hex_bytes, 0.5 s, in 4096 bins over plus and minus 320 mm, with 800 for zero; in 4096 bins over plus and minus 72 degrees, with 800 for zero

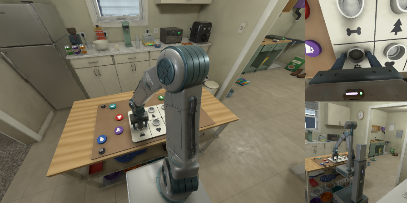R -84 606 391, 0 100 -1, 96 0 28, 68. Base. Camera 651, 0 69 73, 100 0 0

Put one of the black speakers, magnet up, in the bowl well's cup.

7A27036FC800800800626800800800
